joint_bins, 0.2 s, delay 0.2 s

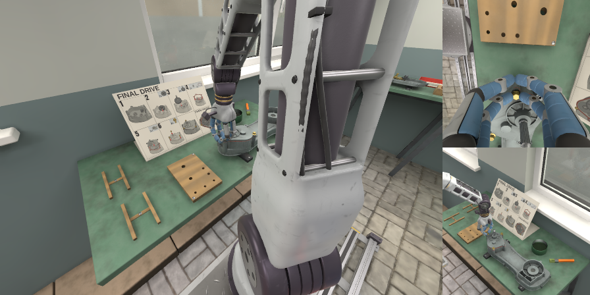R joints 27 10 122 3 48 -34, 685 -179 125, 1 3 -100, 100 9 1, 0, tips 18 -9 144, 18 6 144, -18 12 147, -18 -13 147. Torso joints 328. Base. Head -39 40. Camera 303 136 490, 59 -48 -64, -63 -77 0

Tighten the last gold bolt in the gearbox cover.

128 127 129 128 122 189 29 128 125 129 128 132 129 128 133 129 128 123 129 128 128 128 128 128 128
